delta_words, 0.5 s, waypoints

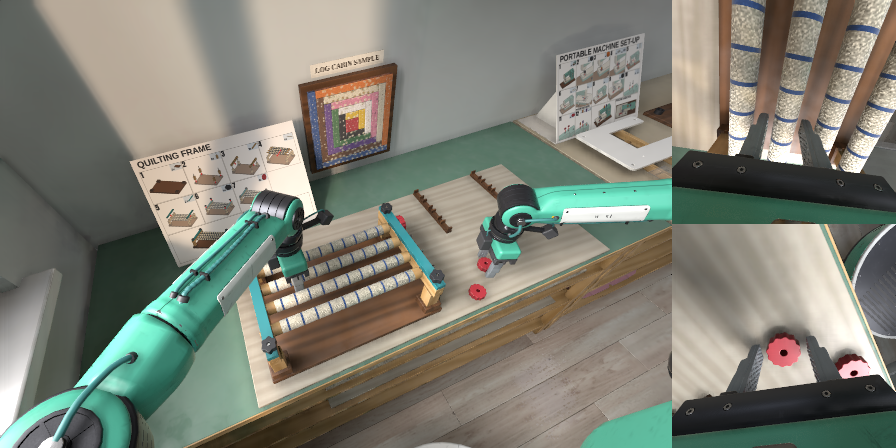R 355 685 458, 0 100 0, 0 0 -100, 53. L -119 591 371, 0 100 0, 38 0 -92, 37. Base. Camera 709, -4 75 67, 100 5 0

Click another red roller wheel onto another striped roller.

R right 0 tipaway 0 close 52 L right 0 close 37 B500500500
